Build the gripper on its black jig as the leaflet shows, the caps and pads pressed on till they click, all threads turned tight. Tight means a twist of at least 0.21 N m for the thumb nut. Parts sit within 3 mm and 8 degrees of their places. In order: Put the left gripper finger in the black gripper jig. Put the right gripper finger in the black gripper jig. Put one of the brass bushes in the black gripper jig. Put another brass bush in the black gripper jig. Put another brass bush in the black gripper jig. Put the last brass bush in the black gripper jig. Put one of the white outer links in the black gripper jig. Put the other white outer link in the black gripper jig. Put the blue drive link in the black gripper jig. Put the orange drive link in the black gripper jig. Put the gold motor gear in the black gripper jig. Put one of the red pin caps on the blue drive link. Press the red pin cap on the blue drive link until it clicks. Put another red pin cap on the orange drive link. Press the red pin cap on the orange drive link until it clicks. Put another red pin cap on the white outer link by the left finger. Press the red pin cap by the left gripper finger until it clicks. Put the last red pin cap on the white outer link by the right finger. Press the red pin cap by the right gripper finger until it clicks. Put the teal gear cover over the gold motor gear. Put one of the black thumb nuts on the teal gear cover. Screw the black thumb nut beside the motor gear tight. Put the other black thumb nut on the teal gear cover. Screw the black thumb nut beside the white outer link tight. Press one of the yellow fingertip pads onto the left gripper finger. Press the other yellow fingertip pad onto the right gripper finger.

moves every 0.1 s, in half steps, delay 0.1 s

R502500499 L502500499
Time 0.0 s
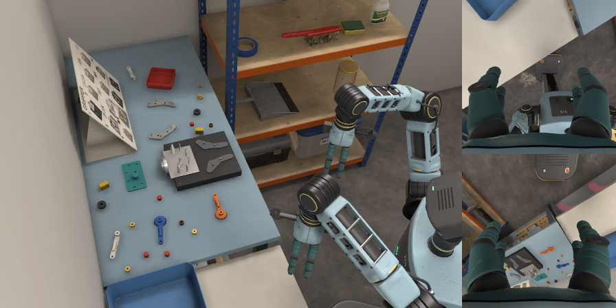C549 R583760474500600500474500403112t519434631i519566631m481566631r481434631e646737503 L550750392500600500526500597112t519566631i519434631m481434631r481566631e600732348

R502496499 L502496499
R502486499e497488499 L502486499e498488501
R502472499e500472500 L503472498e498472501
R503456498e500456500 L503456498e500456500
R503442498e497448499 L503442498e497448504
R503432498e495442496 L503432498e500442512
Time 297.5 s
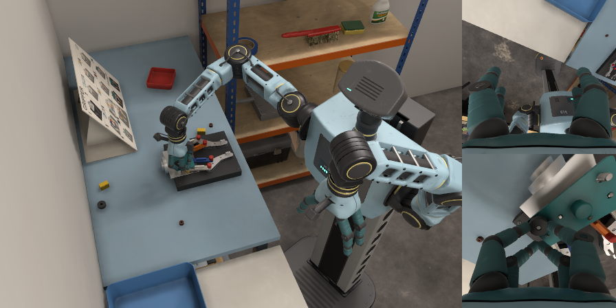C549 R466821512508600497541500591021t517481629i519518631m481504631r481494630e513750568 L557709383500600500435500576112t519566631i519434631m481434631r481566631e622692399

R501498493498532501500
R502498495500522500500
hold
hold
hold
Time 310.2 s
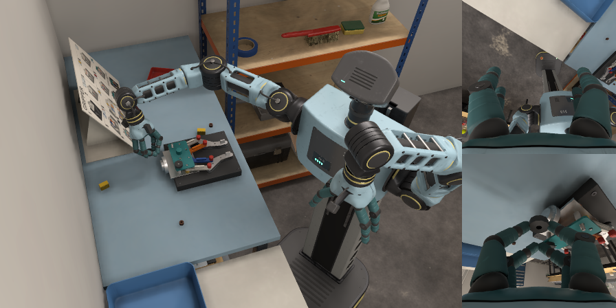C549 R442815524537591481545501589022t519481630i519519631m481505626r481493626e494755561 L566709389500600500426500567112t519566631i519434631m481434631r481566631e628692413

R583488566501392497500
R575492561501402497500
R567496554501414497500
R550502541501436497500
R536506528501456497500
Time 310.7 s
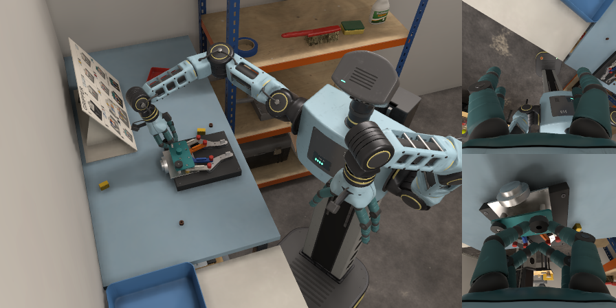C549 R456813536541591507482500598022t519481630i519519631m481505626r481493626e500747568 L566709389500600500426500567112t519566631i519434631m481434631r481566631e628692413

R520506516502474499500
hold
R506500503
hold
hold
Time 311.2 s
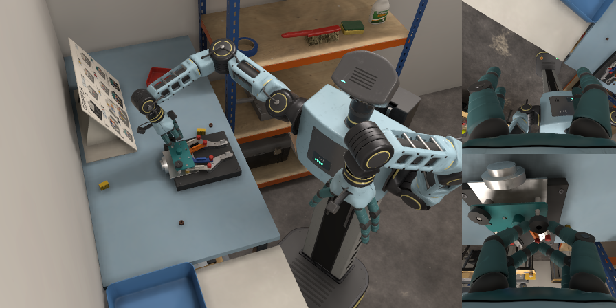C549 R458814538540591513471499596022t519481630i519519631m481505626r481493626e501746569 L566709389500600500426500567112t519566631i519434631m481434631r481566631e628692413

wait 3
R503500498497500499500
R503502496
R503504496
R503504498
R504506500
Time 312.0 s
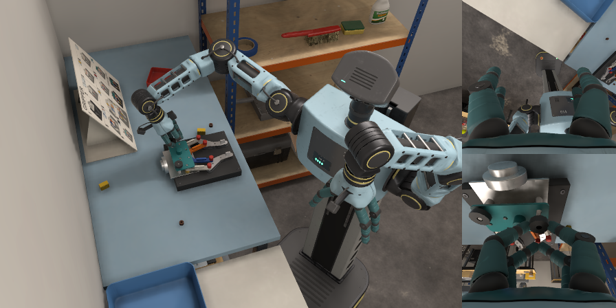C549 R458815538541591512471501596022t519481630i519519631m481505626r481493626e501746569 L566709389500600500426500567112t519566631i519434631m481434631r481566631e628692413

R503508501
R503510501
R502510499
R502510499
R503512501
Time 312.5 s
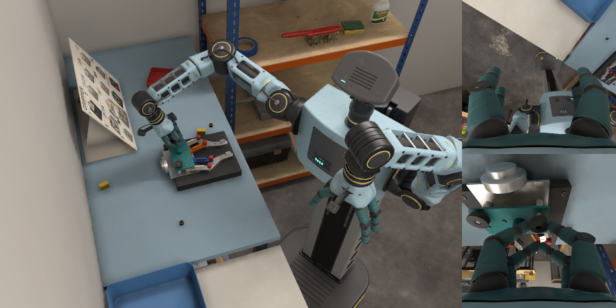C549 R458817538541591512471501596022t519481630i519519631m481505626r481493626e500747568 L566709389500600500426500567112t519566631i519434631m481434631r481566631e628692413

R503512501
hold
R504504500
R503498501
R503498501
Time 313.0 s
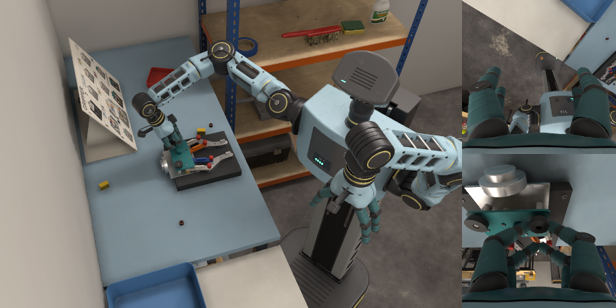C549 R458818538540591512471501596022t519481630i519519631m481505626r481493626e500747568 L566709389500600500426500567112t519566631i519434631m481434631r481566631e628692413

hold
hold
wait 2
R503498498500528500500
R503498494502560499500t500512497m500495498r500505498
R502498492502600499500
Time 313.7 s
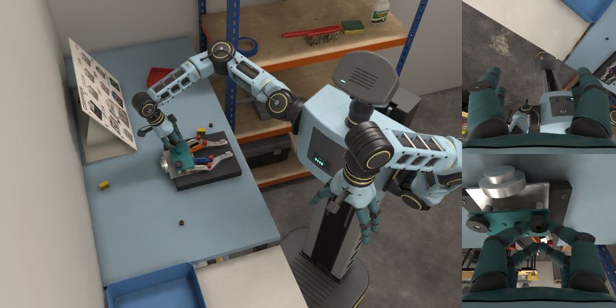C549 R458818537542591507483500598022t519481630i519519631m481505626r481493627e500746568 L566709389500600500426500567112t519566631i519434631m481434631r481566631e628692413

R500498488500628500500
R498498488500648500500t500511497i500482494m500497499r500503499
R496498489500656500500t500510497i500484495m500499500r500501500
R492498490500660500500t500509497i500486495m500501500r500500501e561446532
R489498492500660500500t500508498i500488496m500502501r500499501e568444531
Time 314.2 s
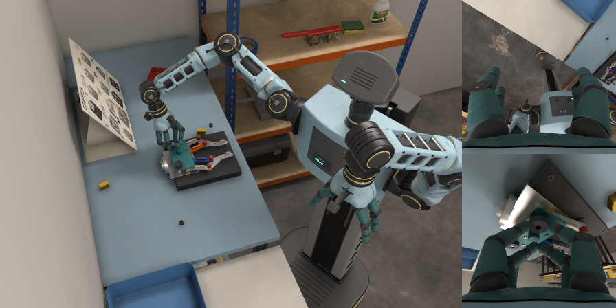C549 R457818534530591471570499571022t518480631i519519631m481506627r481492628e508738573 L566709389500600500426500567112t519566631i519434631m481434631r481566631e628692413

R488498495498662501500t500507498i500489496m500503501r500498500e572440526
R488498500498658501500t500505499i500492498m500502501
R489498501498640501500t500502500i500497499m500499500r500499500
R493498504498610501500t500499500i500501500m500500499
R499496503498546501500t500497500i500503500m500502500r500498501
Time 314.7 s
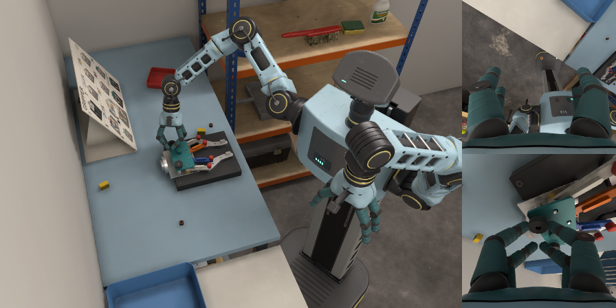C549 R453818533491591460598500478025t518479632i519520631m481507628r481490628e519726576 L566709389500600500426500567112t519566631i519434631m481434631r481566631e628692413

R504494500498478501500t500495499i500505500m500505500r500496500
R511494499500416500500t501494499i500506500m500512502r500489502
R513496499500374500500t501498500i500503500m500513503r500488502
R515498503499354498500t500501500m500511503r500490502
R516498505499344498500m500507502
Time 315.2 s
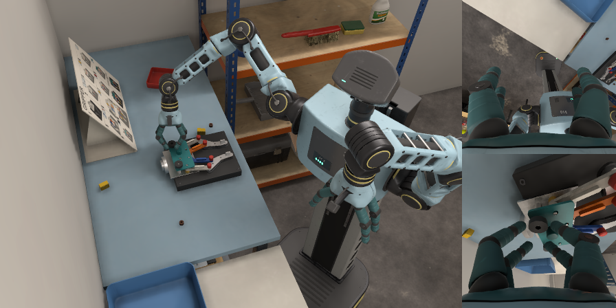C549 R455818534511591460597500526035t519474631i519525631m481520630r481479630e515733576 L565709390500600500426500567112t519566631i519434631m481434631r481566631e628692413

R516498507499342498500t500501500m500504501r500497501
R515498510500340500500t500505500i500495500m500496501r500503501
R511498512500340500500
R508498514502344499500t500505500i500495500m500495500r500505500
R505498513502360499500t500501500i500499500r500501500
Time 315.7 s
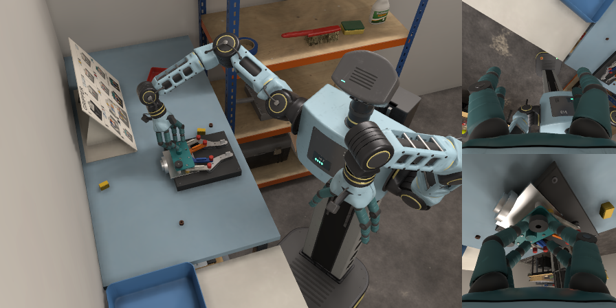C549 R458818536541591491521500598026t518479631i519521631m481519631r481480631e503743570 L565709389500600500426500567112t519566631i519434631m481434631r481566631e628692413

R503498510502388499500t500508497i500487495m500487495r500513495
R503500505502452499500t500517493i500475489m500475488r500525489
R503500498502520499500t500521491i500469485m500472485r500528485e501508502
R503498494500584500500t500519492i500471486m500483490r500518490
R501498490500624500500t500519493i500472487m500486493r500514493
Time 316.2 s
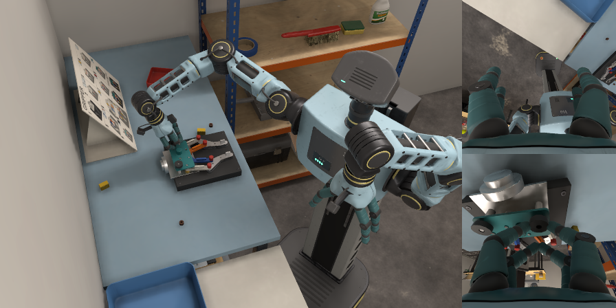C549 R458818537542591503495500600022t518481630i519519630m481505626r481494626e501746569 L566709389500600500426500567112t519566631i519434631m481434631r481566631e628692413

R499498489500646500500t500518494i500473488m500487494r500513494
R496498489500658500500t500517494i500475489m500488494r500512494
R492498490500662500500t500516495i500476490m500490495r500511495
R491498491498662501500t500514495i500479492m500492496r500508496e569444533
R489498497498662501500t500513496i500481493m500494497r500507497e572440526
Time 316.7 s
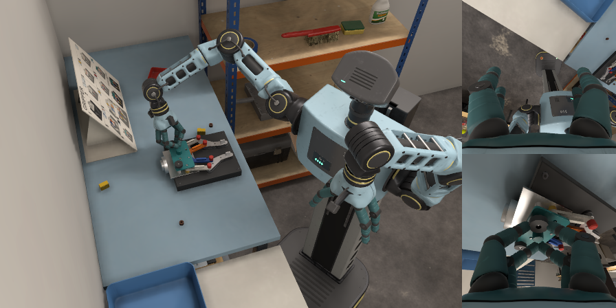C549 R456818533523591466583500556022t518480631i519519630m481505627r481494627e510736574 L566709389500600500426500567112t519566631i519434631m481434631r481566631e628692413

R488498500498660501500t500510497i500486495m500496498r500505498e569436517
R489498501497644499500t500503499i500495498m500498499r500502499
R493498504497616499500t500499500i500501500m500501500r500499500
R499498503497550499500t500497500i500503500m500503500r500497500
R505496502500482500500t500495500i500505500m500504500r500495500
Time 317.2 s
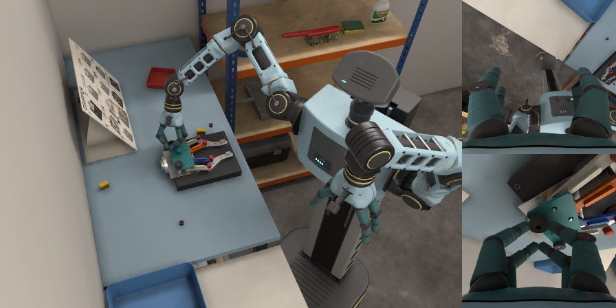C549 R453818533488591460596500472026t518478631i519521631m481507627r481492627e520725576 L566709389500600500426500567112t519566631i519434631m481434631r481566631e628692413

R511498499500416500500t501494500i500506500m500513502r500488502
R513498499500376500500t501498500i500503500m500514503r500487503
R514498501500354500500m500512503r500489503
R516498505500346500500m500508502r500493502
R516498507500342500500t500501500r500496501
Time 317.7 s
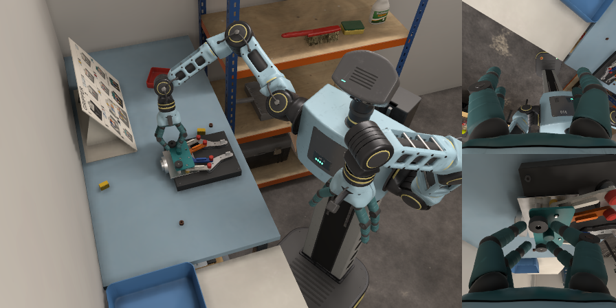C549 R456818534519591463589500546035t519474631i519525631m481522630r481478630e512735575 L565709390500600500426500567112t519566631i519434631m481434631r481566631e628692413

R515498510499340498500t500505500i500496500m500497501r500503501
R511498512501340497500
R508498514502344499500t500504500i500496500r500505500
R503498514502360499500t500505500i500496500m500497500r500504500
R502498512502388499500t500499500i500496500
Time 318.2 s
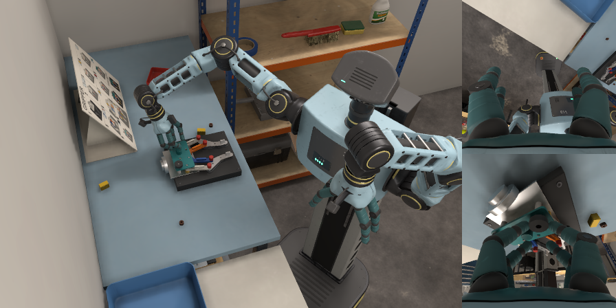C549 R458818537542591499502500600026t519479631i519521631m481519631r481481631e501745569 L565709389500600500426500567112t519566631i519434631m481434631r481566631e628692413

R503498505502452499500t500508498i500489497m500488496r500512496
R504500500500520500500t500516493i500477490m500476489r500523489e502506503
R503500494500584500500t500522491i500470485m500472485r500528485
R503500489500626500500t500518493i500474488m500483491r500517491
R499498487500648500500t500515494i500477490m500489494r500511494
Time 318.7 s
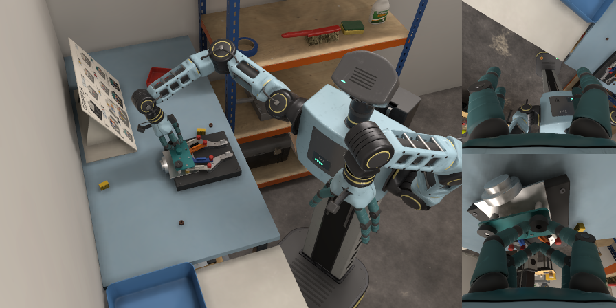C549 R458818536542591495512500599022t519481630i519519630m481505626r481495626e502745570 L566709389500600500426500567112t519566631i519434631m481434631r481566631e628692413

R496498489500658500500t500514495i500479492m500491496r500509496
R492498490500660500500t500513495i500481492m500493496r500507496
R492498493500662500500t500512496i500482493m500493497r500507497
R489498497498662501500m500494497r500506497e572440526
R488498500498660501500t500509497i500487495m500495498r500505498e569436517
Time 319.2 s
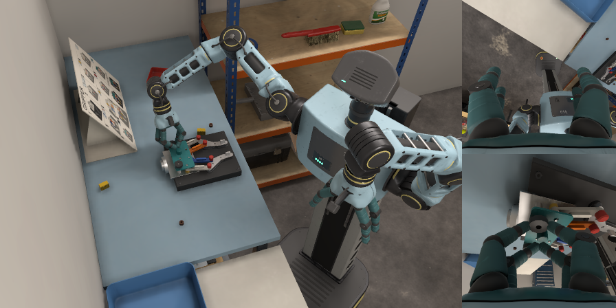C549 R456818533515591462593500537022t519480630i519519630m481506627r481494627e513734575 L566709389500600500426500567112t519566631i519434631m481434631r481566631e628692413

R489498501497644499500t500503499i500495499m500498499r500502499e557438505
R493498504497616499500t500499500i500501500m500501500r500499500e540442494
R499496503497552499500t500497500i500503500m500503500r500497500e520476498
R505496502498482501500t500496500i500505500m500505500r500495500
R511498499500418500500m500504500r500496500
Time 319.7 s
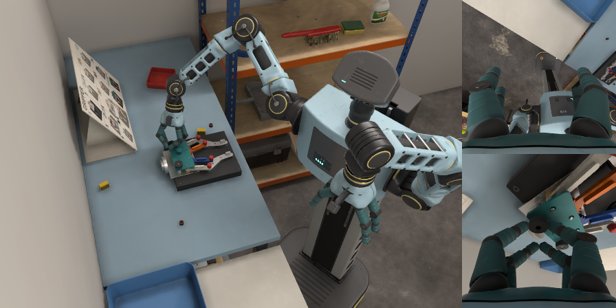C549 R454818533490591459597500476029t519477630i519522630m481509627r481491627e520726576 L566709389500600500426500567112t519566631i519434631m481434631r481566631e628692413

R513498499500376500500t500499500i500502500m500508501r500491501
R514498501500354500500m500510503r500489503
R516498505500344500500i500501500m500510503r500489503
R516498507500342500500m500508503r500492503
R513498511499342498500t500504501i500496501m500499502r500501502
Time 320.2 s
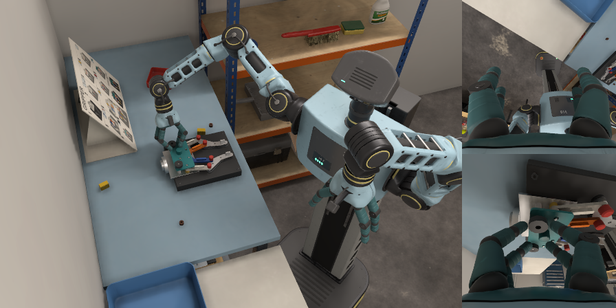C549 R457818534527591468576500565033t519476630i519525630m481521630r481478630e509738574 L565709389500600500426500567112t519566631i519434631m481434631r481566631e628692413

R510498513501342497500i500496501m500497501r500503501
R508498514502344499500t500504500i500496500m500496500r500504500
R505498513502360499500t500501500i500499500m500499500r500501500
R504498511502382499500t500507498i500490497m500491497r500509497
R502498508502422499500t500514495i500479492m500480492r500520492
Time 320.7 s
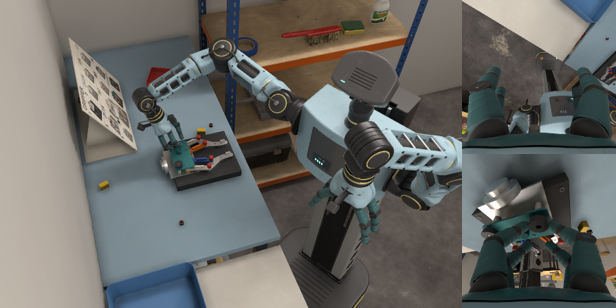C549 R458818537542591506486500599025t519479631i519521631m481517631r481483631e500746569 L565709389500600500426500567112t519566631i519434631m481434631r481566631e628692413

Rt500521491i500471486m500473486r500528486
Rt500518492i500473487m500482490r500519490
Rt500517494i500475490m500489495r500511495
Rt500515495i500478491m500491496r500509496
Rt500514496i500480492m500493497r500507497
R503498498498516501500t500513496i500482493m500494498r500506498
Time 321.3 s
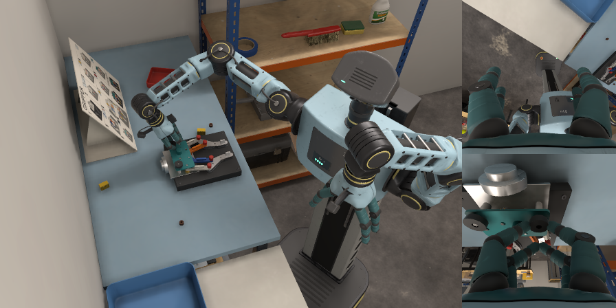C549 R458818538540590514468500595022t519480631i519519631m481506627r481494627e499747568 L566709389500600500426500567112t519566631i519434631m481434631r481566631e628692413

R503498496498544501500t500512496i500484494m500496498r500504498
R503498494498582501500t500510497i500485495m500498499r500502499
R501498490498616501500t500509498i500487496m500499500r500501500e521482518
R500496488500640500500t500508498i500489497m500500501r500499500e535472526
R498496488500654500500m500501501e548462533
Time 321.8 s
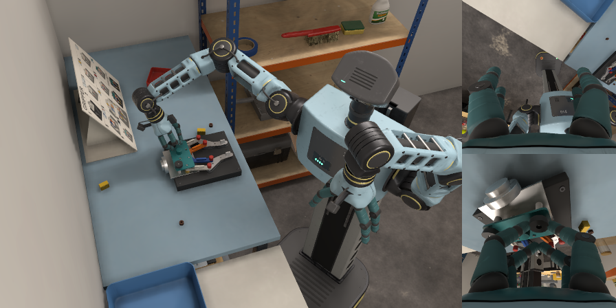C549 R458818536541591490522500598023t519480631i519520631m481507628r481493628e503744570 L566709389500600500426500567112t519566631i519434631m481434631r481566631e628692413

R494498490500658500500t500507498i500491498m500502501r500498501
R491498491500660500500t500505498i500492498m500503501r500497501
R490498494497660499500t500505499i500493498m500504501r500496502
R489498497497662499500t500504499i500494498
R489496501497652499500t500502499i500497499m500501500r500499500
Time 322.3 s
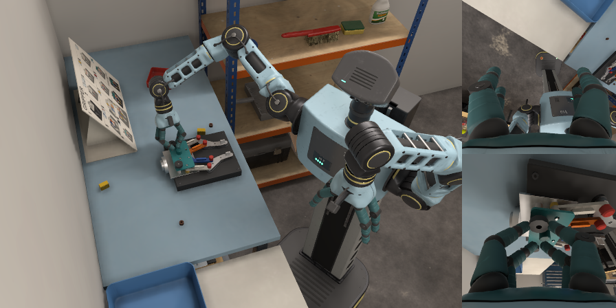C549 R455818533511591460597500526024t518480631i519520631m481511629r481489629e514733576 L566709389500600500426500567112t519566631i519434631m481434631r481566631e628692413

R490496503497634499500t500501500i500500501m500498500r500502499
R497496502498584501500t500498500i500502500m500500499r500500499
R502496499498516501500t500496500i500504500m500503500r500497500
R508498498498446501500t500494500i500506500m500511501r500490501
R512498500500392500500i500503500m500512502r500489502
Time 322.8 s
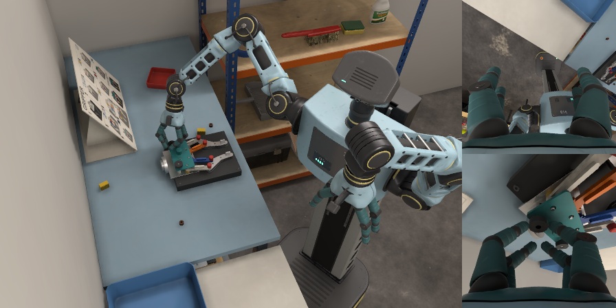C549 R454818533492591459598500480032t518475631i519524631m481514629r481486629e520727576 L566709389500600500426500567112t519566631i519434631m481434631r481566631e628692413

R514498504500362500500t500499500m500510502r500490502e447572500
R516498505500348500500m500506501
R515498506500342500500m500504501r500496501
R516498507500340500500
R513498511500340500500t500506500i500494500m500495500r500505500
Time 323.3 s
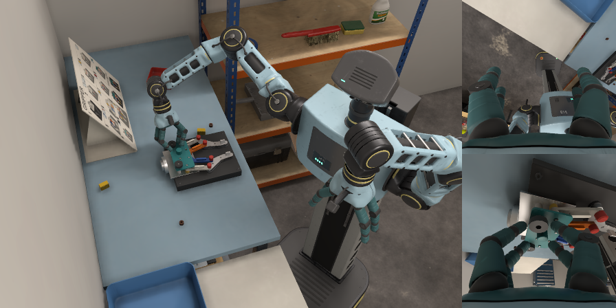C549 R457818534530591471569501573035t518474631i519525631m481524631r481476631e508740574 L565709389500600500426500567112t519566631i519434631m481434631r481566631e628692413

R510498513502342499500m500495500r500505500
R506498515503352501500t500506500i500494500m500495500r500505500
R503498514503368501500t500505498i500493498m500494498r500506498
R502498508502418499500t500513495i500480492m500482493r500518493
R504498503502486499500t500520491i500471485m500473486r500527486
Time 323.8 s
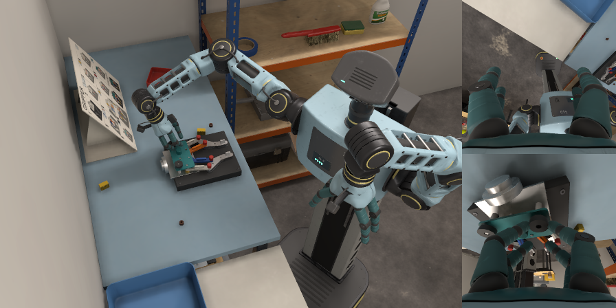C549 R458818537541591508481500598023t518480631i519519631m481514629r481486629e500746568 L565709389500600500426500567112t519566631i519434631m481434631r481566631e628692413

R504498495500554500500t500518493i500473487m500479490r500521490
R502498492498606501500i500473488m500488495r500511495
R500498488498638501500t500516494i500476490m500491496r500509496e535472526
R498498488500654500500t500515495i500478491m500492497r500508497e544464530
R494498490499660498500t500514495i500479492m500494497r500506497e555456533
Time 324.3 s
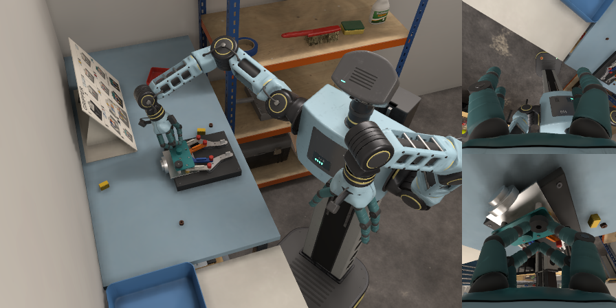C549 R458818535538591483541500591022t518481630i519519631m481506626r481494626e504742572 L566709389500600500426500567112t519566631i519434631m481434631r481566631e628692413

R492498490499662498500t500512496i500481493m500495498r500505498e564448533
R490498494497662499500i500483494m500497499r500504499e571440529
R489498497497664499500t501511497m500498499r500503499e572436522
R488498500497654499500t500505498i500491497m500499499r500502499e563434511
R489496501497636499500t500500499i500499500m500499500r500500499
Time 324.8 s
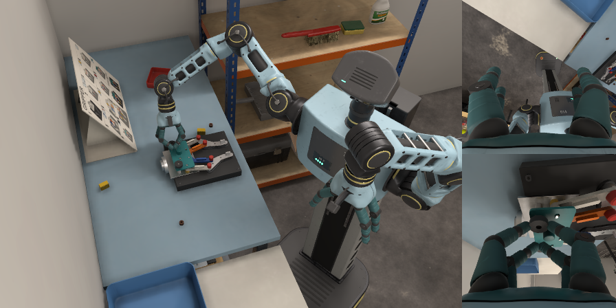C549 R454818533502591459600500505023t518480631i519519631m481507627r481494627e517731577 L566709389500600500426500567112t519566631i519434631m481434631r481566631e628692413

R495496503497586499500t500498500i500502500m500501500r500498500
R501496502498516501500t500496500i500504500m500503500r500496500
R507498501498446501500t500495501i500506500m500511502r500490502
R513498499500394500500m500513503r500487503
R514498501500364500500t500499500i500502500m500513503r500488503
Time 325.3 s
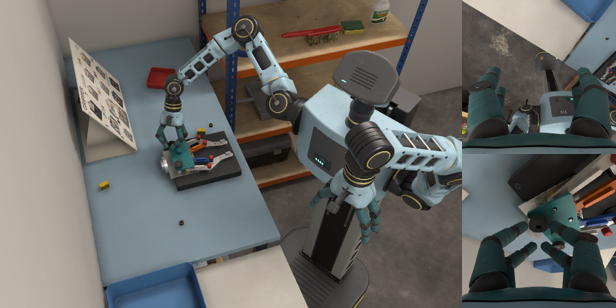C549 R454818533498591458600500497034t518475631i519525631m481515629r481485629e518730577 L566709389500600500426500567112t519566631i519434631m481434631r481566631e628692413

R515498503500348500500m500509502r500491502
R516498505500342500500
R516498507500342500500m500503501r500497501
R513498511502342499500t501504501i500495500m500496501r500504501
R510498515502342499500t501504500r500504500
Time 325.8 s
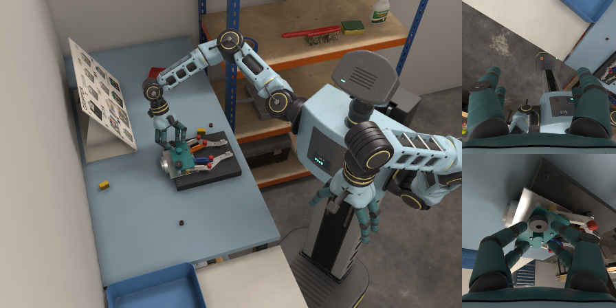C549 R457818535536591478551501586032t518476631i519524631m481523631r481477631e506741572 L565709389500600500426500567112t519566631i519434631m481434631r481566631e628692413

R506498515502350499500t500505500i500495500m500495500r500505500
R503498514502368499500t500501500i500499500m500498500r500501500
Rt500508498i500489497m500489496r500511497
R503498501500486500500t500516493i500477490m500477489r500523490
R504500495500556500500t500523490i500468483m500469483r500530484e509500509
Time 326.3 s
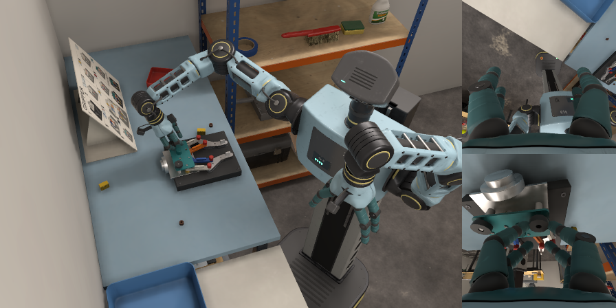C549 R458818537541591509479500598023t519480631i519520631m481510628r481490628e500746568 L565709389500600500426500567112t519566631i519434631m481434631r481566631e628692413

R502500492500608500500t500519492i500471485m500481489r500519489
R500498488500638500500t500516494i500474488m500488494r500512494
R498498488500652500500t500515494i500476490m500490495r500510495
R494498490500660500500t500515495i500478491m500491496r500509496
R492498490497662499500t500514495i500479491m500492496r500508496
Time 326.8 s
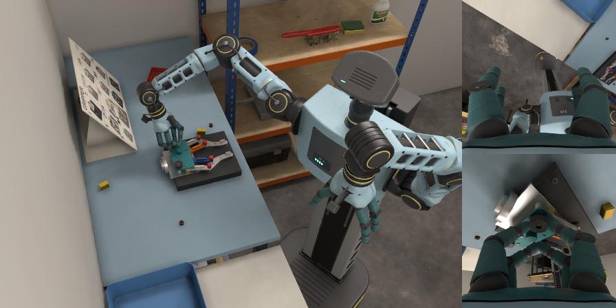C549 R457818534533591475560500580022t519481630i519519630m481505626r481494626e507741573 L566709389500600500426500567112t519566631i519434631m481434631r481566631e628692413

R490498494497662499500m500493496e572442531
R489498497497662499500t500513496i500480492m500493497r500507497e573440524
R488496500497652499500t500507498i500490497m500497499r500504499
R490496503497634499500t501500500i500499500m500499500r500501500
Rt500498500i500502500m500502500r500498500
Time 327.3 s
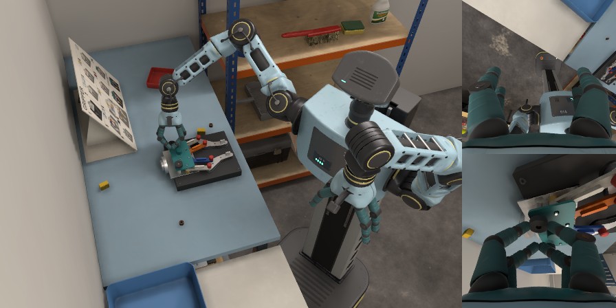C549 R454818533494591459599500487024t519480631i519520631m481506627r481493627e519729577 L566709389500600500426500567112t519566631i519434631m481434631r481566631e628692413

R501498502498516501500t500496500i500504500m500504500r500496500
R507498501500448500500t500496500i500504500m500504500r500496500
R512498498500394500500t500498500
R514498501500364500500i500501500m500510502r500490502
R515498503500348500500i500501500m500512503r500489503
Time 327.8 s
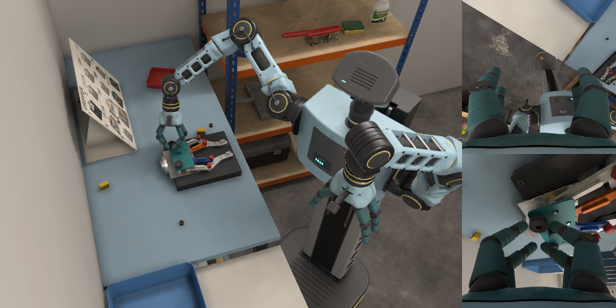C549 R455818533506591459599500516032t519476631i519524631m481512627r481487628e516732577 L565709390500600500426500567112t519566631i519434631m481434631r481566631e628692413

R516498505500342500500m500511503r500489503
R517498509500342500500t500499500m500508502r500493502
R513498511502342499500t500504500i500496500m500499501r500502501
R510498513502342499500m500497501
R505498513502350499500i500496500
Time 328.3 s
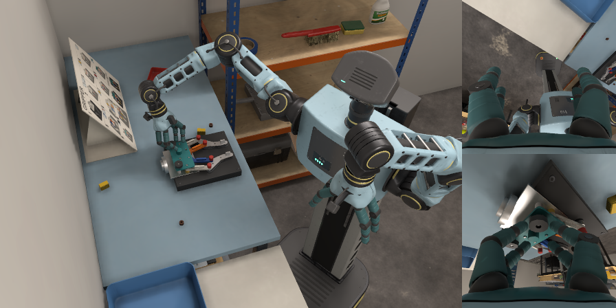C549 R458818536539591486532501595028t519478631i519522631m481521631r481480631e503743571 L566709389500600500426500567112t519566631i519434631m481434631r481566631e628692413

R503498514502368499500t500504500i500496500m500497500
R501498511502402499500t500504499i500493498m500494498r500506498
R503498505502440499500t500513495i500480492m500481492r500519492
Rt500521491i500469485m500472485r500529485
R504498503501490502500t500521491i500468484m500476487r500525486
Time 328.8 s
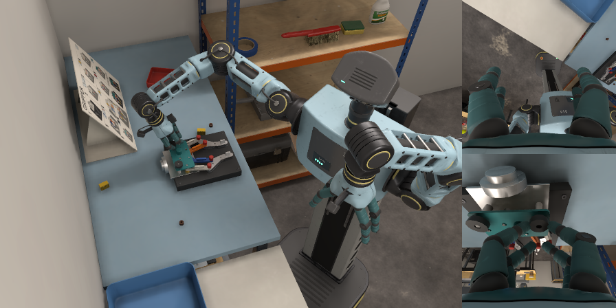C549 R458818538540591513468500595022t519481630i519519630m481506626r481495626e500747568 L566709389500600500426500567112t519566631i519434631m481434631r481566631e628692413

Ri500469485m500484491r500517491
Rt500519493i500471487m500486493r500514493
Rt500518494i500473488m500487494r500513494
R503498501500506500500t500516494i500475489m500489495r500511494
R503498498500532500500t500515494i500477490m500490495r500509495
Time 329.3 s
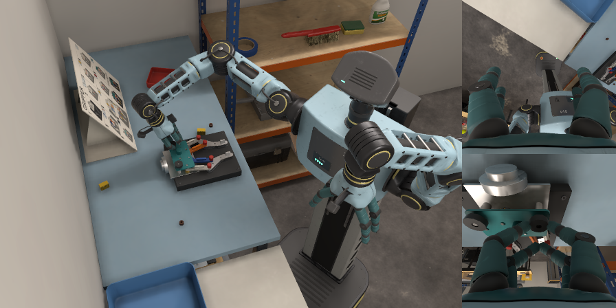C549 R458818538540591514468500595022t519481630i519519631m481506627r481495627e500747568 L566709389500600500426500567112t519566631i519434631m481434631r481566631e628692413

R504500495499564498500t500514495i500479491m500492496r500507496e507504508
R502500492500602500500t500513496i500481493m500494497r500506497
R500500488500630500500t500512496i500482493r500505497
R499500489500648500500m500495498r500505498
R496498489500658500500t500511496i500483494m500496498
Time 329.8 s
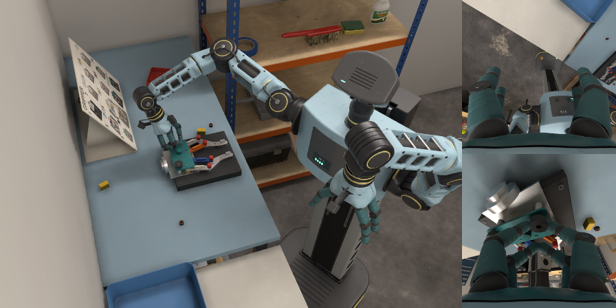C549 R458818535540591487532500595022t519480630i519519631m481506627r481494627e503744571 L566709389500600500426500567112t519566631i519434631m481434631r481566631e628692413

R492498490499662498500r500504498
R491498491497662499500
R488498495497662499500m500495498r500505498
R487498498497658499500t500509497i500486495m500496498r500504498
R489498501497644499500t500503499i500495498m500499499r500501499
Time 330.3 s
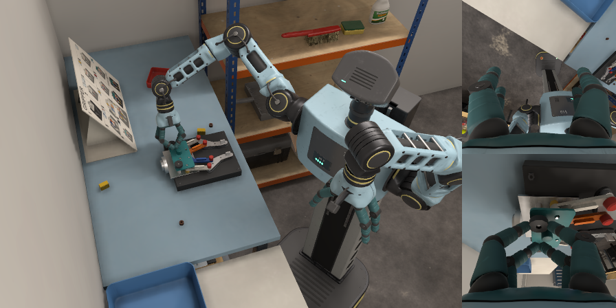C549 R455818533506591459599500515023t519480630i519519631m481507627r481494627e516732577 L566709389500600500426500567112t519566631i519434631m481434631r481566631e628692413

R492498502498616501500t500499500i500501500m500501500r500499500e542446497
R499498503498550501500t500497500i500503500m500503500r500497500e521480500
R504498500498480501500t500495500i500505500m500505500r500495500
R511498499500416500500i500504500
R513498499500376500500t500499500i500502500m500509502r500489502
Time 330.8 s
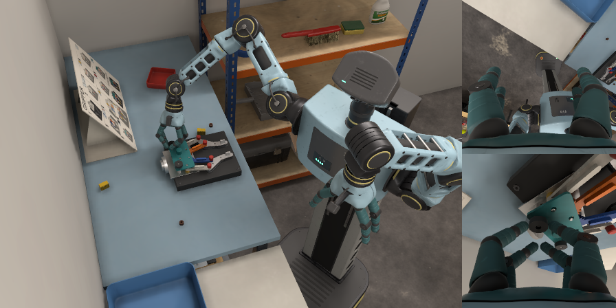C549 R454818533495591458599500487032t518475630i519524631m481511627r481490627e519729577 L566709389500600500426500567112t519566631i519434631m481434631r481566631e628693413

R515498503500354500500m500511503r500488503
R516498505500344500500m500510503r500489503
R516498507500342500500t500500501m500507502r500493502
R514498508500340500500t500503501i500496501m500499502r500502502
R511498512500342500500t500504500i500496500r500503501
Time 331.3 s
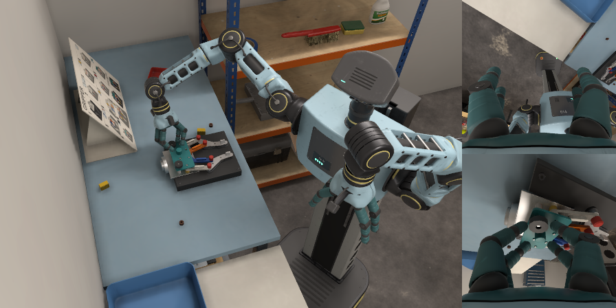C549 R457818535533591474561501579031t518476631i519524631m481522630r481478631e507741573 L565709389500600500426500567112t519566631i519434631m481434631r481566631e628693413

R508498514502344499500t500505500i500495500r500504500
R505498513502360499500t500501500i500498500m500499500r500501500
R502498512502386499500t500507497i500489496m500489496r500511496
R503498505502452499500t500516494i500476490m500477490r500523490
R503500498500520500500t500522490i500468483m500470483r500530483
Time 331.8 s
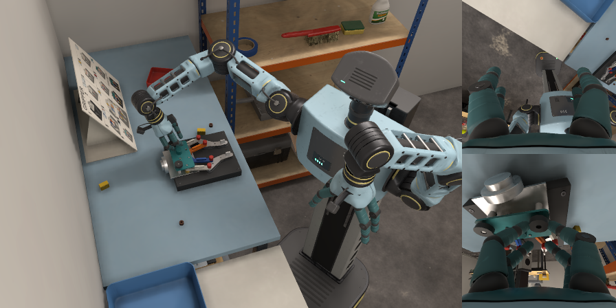C549 R458818538542591509479500598023t519480630i519519630m481510628r481490628e500747568 L565709389500600500426500567112t519566631i519434631m481434631r481566631e628692413

R503498494500584500500t500521491i500469484m500479488r500521488e514492513
R501498490500624500500t500520492i500471486m500485492r500515492
R498498488500648500500t500519493i500472487m500486493r500513493
R496498489500658500500t500518494i500473488m500487494r500513494
R492498490500662500500t500517494i500474489m500488494r500512494
